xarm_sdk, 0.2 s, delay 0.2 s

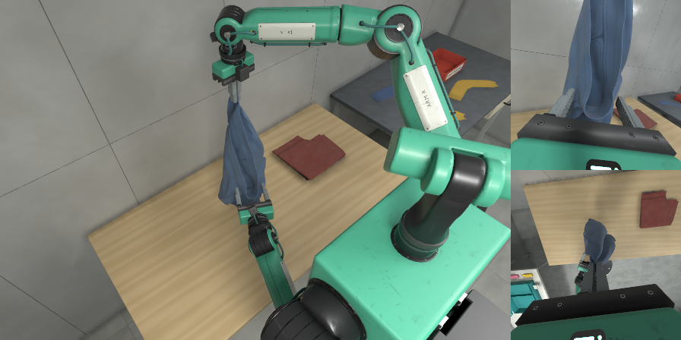R 647 -42 711, 1 1 -100, 9 -100 -1, 3. L 559 -16 387, 88 -47 1, -47 -88 1, 80. Base. Camera 7 396 1287, 51 -41 -76, -63 -78 -1
right.set_servo_cartesian([647.5, -42.3, 711.4, -179.6, -0.4, 4.9])
right.set_gripper_position(26)
left.set_servo_cartesian([558.9, -16.3, 386.7, 45.7, -89.4, 106.4])
left.set_gripper_position(618)
base.move(0.0, 0.0, 0.0)

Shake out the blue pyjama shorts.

right.set_servo_cartesian([647.2, -42.0, 712.3, -179.6, -0.4, 4.9])
right.set_gripper_position(35)
left.set_servo_cartesian([558.4, -15.8, 386.7, 46.0, -89.4, 106.1])
left.set_gripper_position(464)
base.move(0.0, -0.2, 0.0)
